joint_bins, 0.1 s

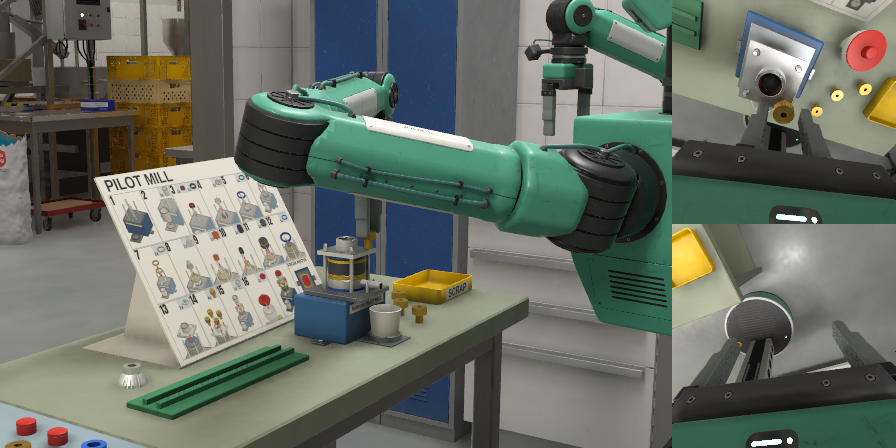R joints 123 60 -85 118 122 -110 65, 417 -284 304, 0 0 -100, 0 -100 0, 110. L joints 110 55 -93 123 107 -95 88, 460 234 172, 0 0 -100, 34 -94 0, 36. Torso joints 577. Camera -549 1366 440, 68 -71 -17, -72 -69 0

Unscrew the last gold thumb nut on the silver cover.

128 128 128 128 128 128 128 255 125 128 131 128 127 126 84 83 128
